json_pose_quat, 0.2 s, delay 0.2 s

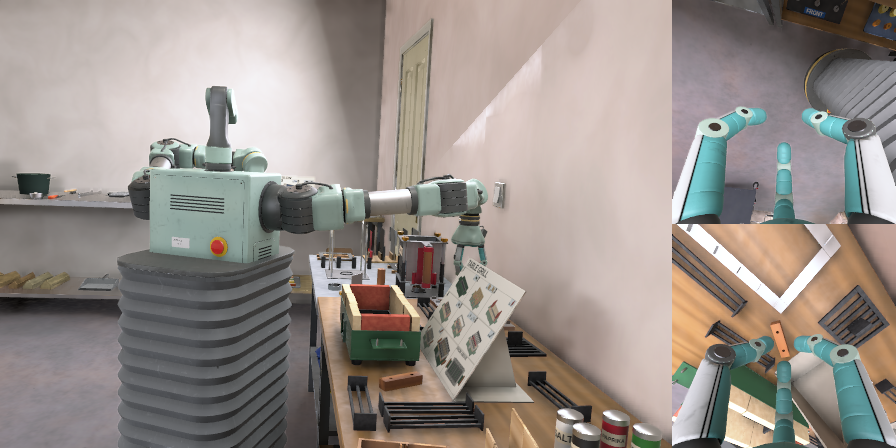R 501 -560 174, 1 0 -100, -78 -62 -1, 28, tips 0 -22 147, 19 11 147, -19 11 146. L 466 139 239, 0 1 -100, -40 -92 -1, 47, tips 0 32 146, 27 -16 147, -27 -16 146. Base. Camera -1225 -768 517, 93 34 -12, 34 -94 4
{"right": {"position": [0.501, -0.560, 0.174], "rotation": [0.003, -0.900, 0.436, -0.004], "gripper": 0.028, "thumb": [0.000, -0.022, 0.147], "index": [0.019, 0.011, 0.147], "middle": [-0.019, 0.011, 0.146]}, "left": {"position": [0.466, 0.139, 0.239], "rotation": [0.003, -0.979, 0.203, 0.001], "gripper": 0.047, "thumb": [0.000, 0.032, 0.146], "index": [0.027, -0.016, 0.147], "middle": [-0.027, -0.016, 0.146]}, "base": [0.000, 0.000, 0.000]}

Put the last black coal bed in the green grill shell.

{"right": {"position": [0.439, -0.679, 0.140], "rotation": [0.001, -0.867, 0.498, -0.002], "gripper": 0.029, "middle": [-0.018, 0.011, 0.146]}, "left": {"position": [0.465, 0.139, 0.240], "middle": [-0.028, -0.016, 0.146]}}
